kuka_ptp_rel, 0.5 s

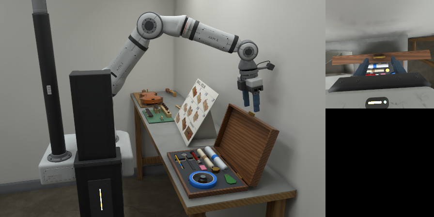R joints 109 32 79 5 61 -22, -128 -609 269, 2 -17 -99, -100 -3 -1, 64. Torso joints 551. Base. Camera -1103 -70 582, 94 -17 -29, -18 -98 -1

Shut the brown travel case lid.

PTP_REL {A1 -0.02, A2 1.29, A3 0.84, A4 0.12, A5 -2.13, A6 -0.18}
